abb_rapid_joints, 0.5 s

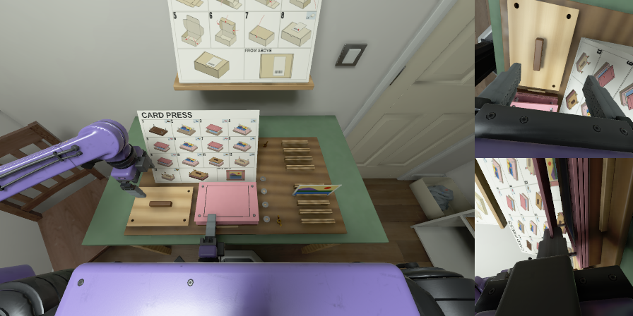R joints -8 6 97 96 117 -99 -149, 277 87 75, 100 1 -7, -7 0 -100, 3. L joints 100 83 73 132 -62 -102 -10, 375 299 176, 0 0 -100, 100 0 0, 94. Torso joints 821. Base. Head 0 57. Camera 120 0 703, 54 0 -84, 0 -100 0
T_ROB_R: MoveAbsJ [-8.2,5.9,97.3,95.6,116.9,-98.8,-148.7], vmax, fine, tool0;
T_ROB_R: g_MoveTo 3.0;
T_ROB_L: MoveAbsJ [100.2,83.1,73.4,131.9,-61.7,-101.9,-9.7], vmax, fine, tool0;
T_ROB_L: g_MoveTo 94.0;
Set_torso [821.0];
Set_base [0.0,0.0,0.0];
Set_head [0.1,57.3];

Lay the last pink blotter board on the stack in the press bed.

T_ROB_R: MoveAbsJ [-8.8,5.9,97.9,95.7,118.6,-97.9,-149.5], vmax, fine, tool0;
T_ROB_R: g_MoveTo 0.0;
